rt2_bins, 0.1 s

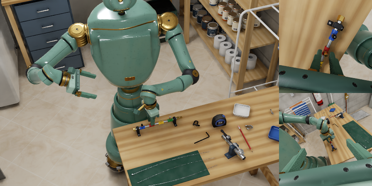R 475 -176 389, -4 86 -52, 99 -3 -13, 110. L 450 78 65, 1 1 -100, -95 -32 -1, 21. Base. Camera 1667 -34 1456, -72 4 -69, 12 99 -7

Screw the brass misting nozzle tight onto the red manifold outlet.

0 128 128 128 128 128 128 0 129 128 128 128 127 171 215 128 128 128
